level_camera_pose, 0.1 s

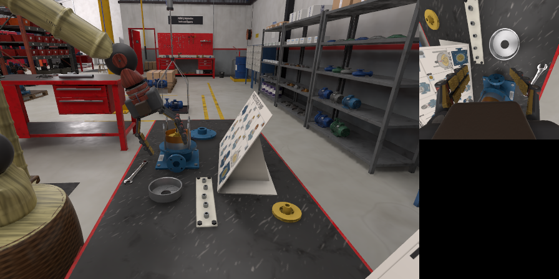R -132 281 679, 36 92 12, -93 37 -5, 104. Camera 435, 0 36 93, 100 -1 0
R467570420536592512407537495104

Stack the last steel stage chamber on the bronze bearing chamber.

R467582412520598505402521494127
